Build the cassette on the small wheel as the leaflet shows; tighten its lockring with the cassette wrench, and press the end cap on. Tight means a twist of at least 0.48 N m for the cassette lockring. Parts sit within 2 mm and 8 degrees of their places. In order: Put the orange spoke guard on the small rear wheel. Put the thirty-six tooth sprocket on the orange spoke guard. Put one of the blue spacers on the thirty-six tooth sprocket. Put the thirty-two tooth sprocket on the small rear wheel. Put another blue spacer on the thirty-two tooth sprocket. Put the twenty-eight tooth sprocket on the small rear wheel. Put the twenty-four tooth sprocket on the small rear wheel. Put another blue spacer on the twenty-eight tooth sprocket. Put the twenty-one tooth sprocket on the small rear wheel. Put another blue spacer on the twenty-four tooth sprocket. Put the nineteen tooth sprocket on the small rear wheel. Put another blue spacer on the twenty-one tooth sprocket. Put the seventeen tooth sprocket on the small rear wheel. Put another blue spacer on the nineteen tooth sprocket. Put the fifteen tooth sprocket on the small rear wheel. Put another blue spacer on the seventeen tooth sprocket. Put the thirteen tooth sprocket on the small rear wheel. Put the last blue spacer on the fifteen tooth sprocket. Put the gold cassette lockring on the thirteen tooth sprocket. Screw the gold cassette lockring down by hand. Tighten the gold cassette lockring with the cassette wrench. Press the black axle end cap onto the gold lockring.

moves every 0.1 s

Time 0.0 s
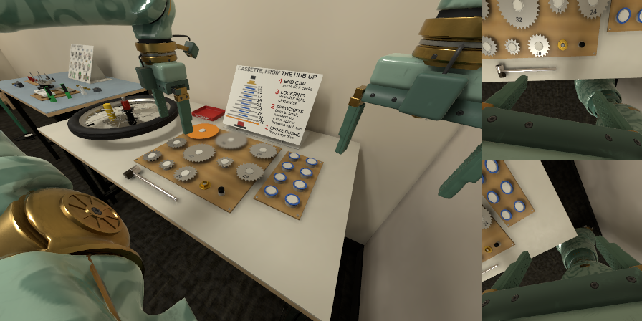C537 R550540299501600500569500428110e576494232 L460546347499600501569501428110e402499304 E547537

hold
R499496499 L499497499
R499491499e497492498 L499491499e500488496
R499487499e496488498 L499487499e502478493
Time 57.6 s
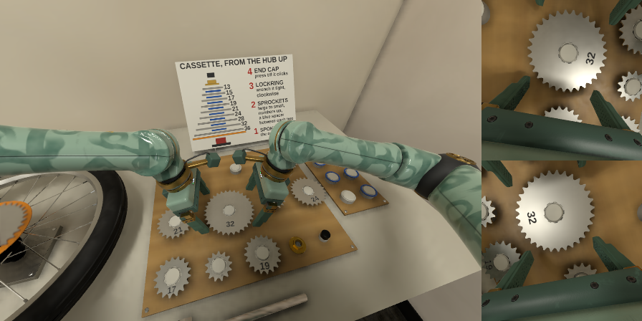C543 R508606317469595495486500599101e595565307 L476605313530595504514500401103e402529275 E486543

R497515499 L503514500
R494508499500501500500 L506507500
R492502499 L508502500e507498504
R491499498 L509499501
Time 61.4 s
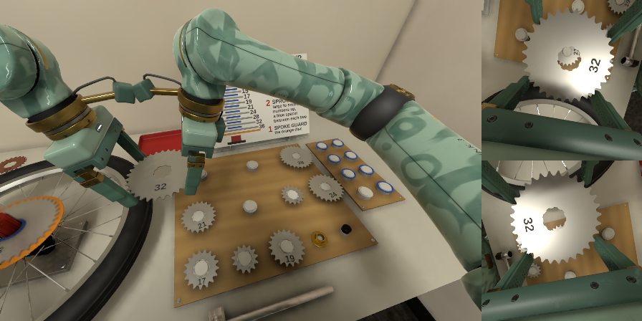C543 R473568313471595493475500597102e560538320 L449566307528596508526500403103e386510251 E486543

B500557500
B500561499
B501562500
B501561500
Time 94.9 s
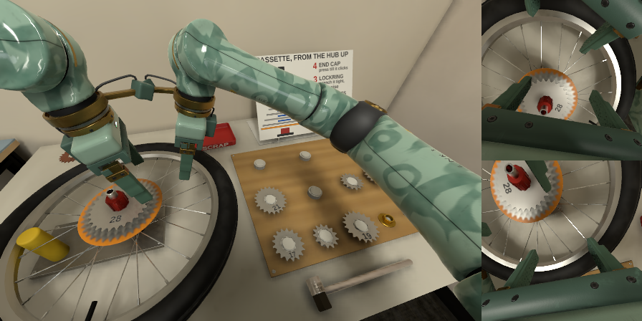C543 R472572325474596495485501599079e551544319 L455566307515599507553498415104e392501253 E486543

R553518538500510493500 L563514513497486504500
R553519539500509493496 L563518514498486504503e565490537
R553518540500509493500 L562519514498486504500e568495532
R553517539500510493496 L561520514498486504500e569504529
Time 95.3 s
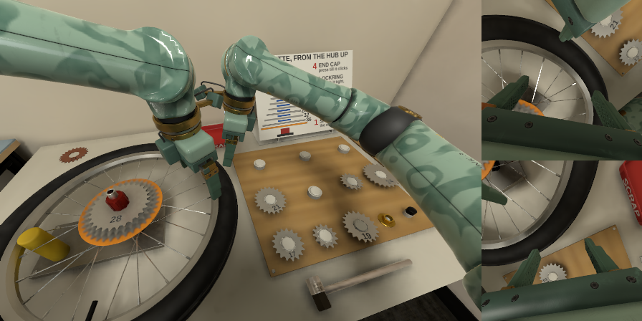C543 R491579340481598497497503600075e566546319 L478573313507600504568498426107e418497269 E486543

R553517539501510494500 L560520514498486504500e564518528
R553516539501509494496 L558519513498487504503e556530526
R553516539500509493500 L547515509498489502500e543531520
R552515539500510493497 L533510506499492501500e529524512
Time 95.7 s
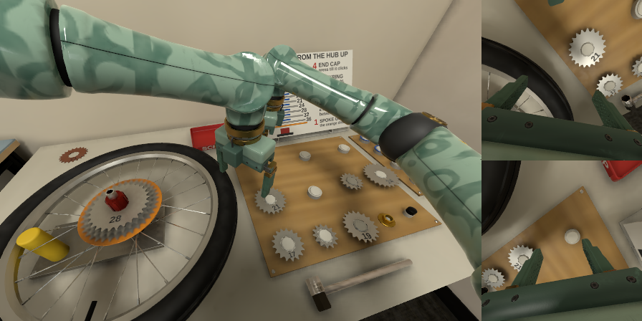C543 R516587358491600499513502599064e576548317 L502581318501600500581499441110e442506280 E486543

R550515538501510493500 L517505503e515515507
R548514536501509494500 Le505504502
R539512528501507495500
R528508520501505496500
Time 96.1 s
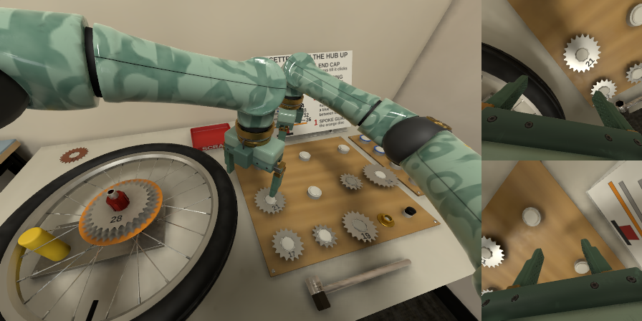C543 R534593372498600500524501597064e579550317 L505582319500600500582500443110e446510282 E486543

R514504510
R504500503501501499497 L500500500
R499499500
hold
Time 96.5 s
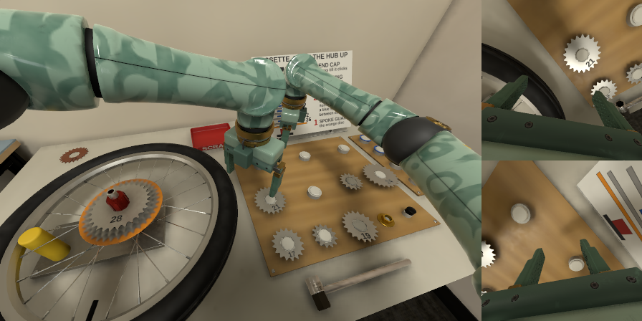C543 R537594374500600500526500597061e579550317 L505582320501600500582500443110e446510282 E486543

hold
hold
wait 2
B500497500
B500490500
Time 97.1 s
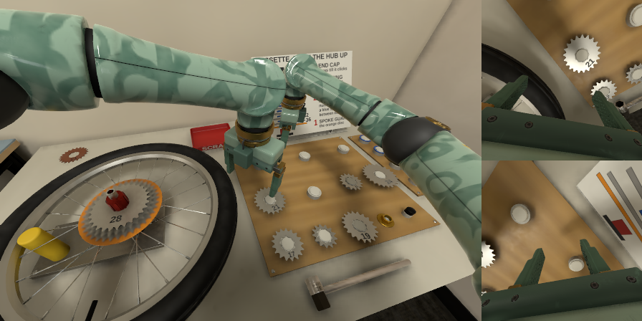C543 R536594374500600500526500597061e579550317 L505582320501600500582499443110e446510282 E486543

B500483500
B500475500
B500468500
B500462500
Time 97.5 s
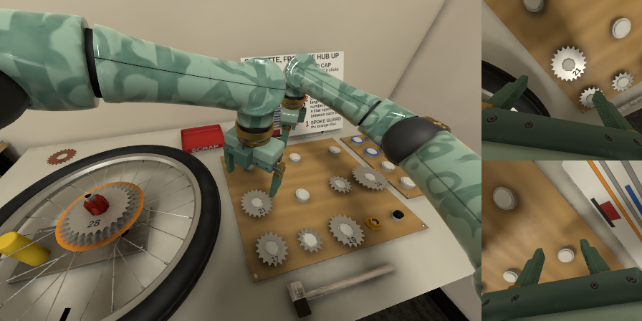C543 R536594374500600500526500597061e577550316 L505582320501600500582499443110e444510281 E486543

B500456500
B501451501
B501446501
B500442500
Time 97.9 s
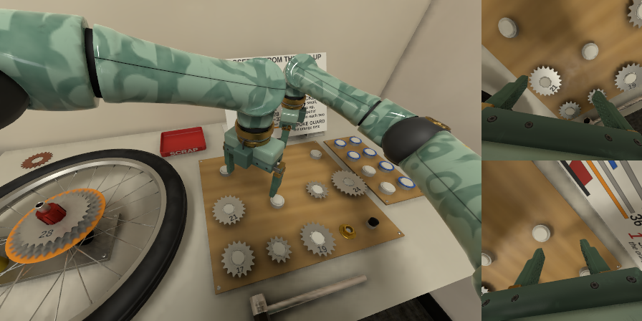C543 R536594374500600500526500597061e579550317 L505582320501600500582499443110e446510282 E486543

B500439500
B500438500
B500437500
B500436500
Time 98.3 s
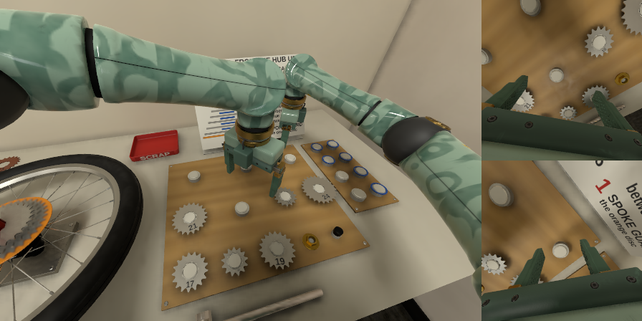C543 R536594374500600500526500597061e579550317 L505582319501600500582499443110e446510282 E486543

B501437500
B501438501
B500441501
B500444500
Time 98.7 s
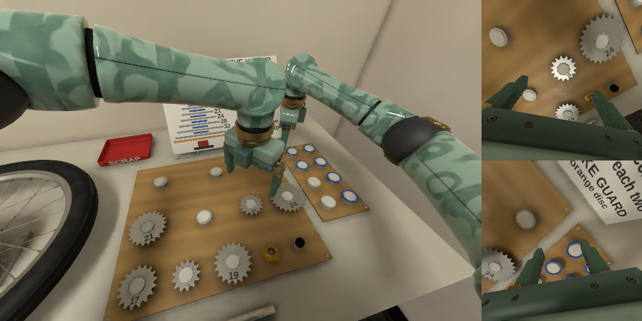C543 R536594374500600500526500597061e576550316 L505582319500600500582500443110e443510281 E486543

B500448500
B500453500
B500459500
B501466500
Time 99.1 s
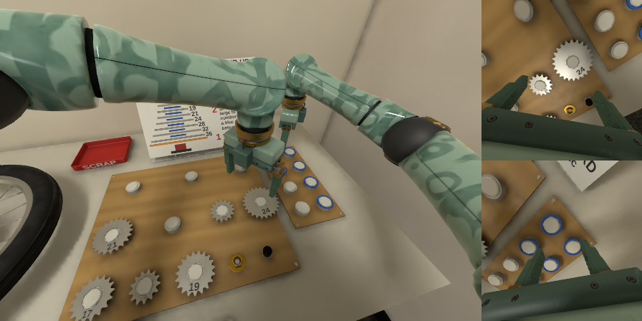C543 R536594374500600500526500597061e577550316 L505582319500600500582500443110e444510281 E486543

B501472500
B500479500
B500486500
hold
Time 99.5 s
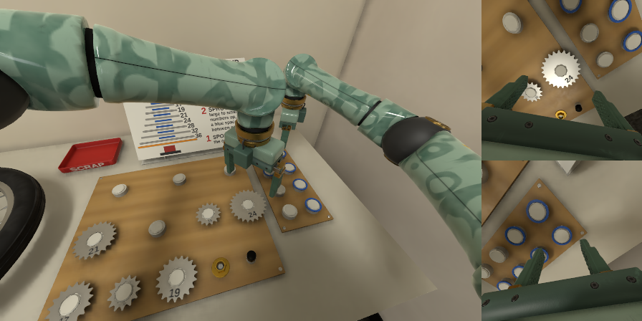C543 R536594374500600500526500597061e578550317 L505582319500600500582500443110e445510282 E486543

hold
hold
hold
hold
